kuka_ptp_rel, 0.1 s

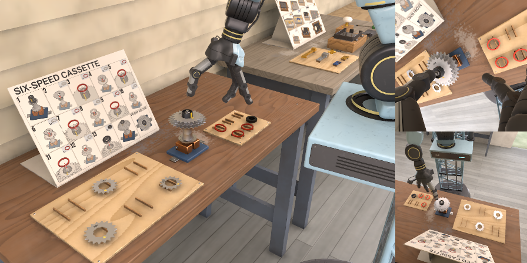R joints -12 17 -25 138 57 26 69, 538 -26 175, 24 20 -95, -64 -71 -31, 98, tips 0 -66 176, 30 124 157, 0 55 178, -30 121 160. Torso joints 549. Camera 19 995 693, 42 -76 -50, -87 -49 0

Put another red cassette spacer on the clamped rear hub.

PTP_REL {A1 2.15, A2 0.31, A3 0.64, A4 0.69, A5 3.52, A6 0.26, A7 -2.81}
GRIP(79.6)
SET_thumb({thumb_x 0.0, thumb_y 2.6, thumb_z 0.0})
SET_middle({middle_x 0.0, middle_y -3.8, middle_z -3.5})
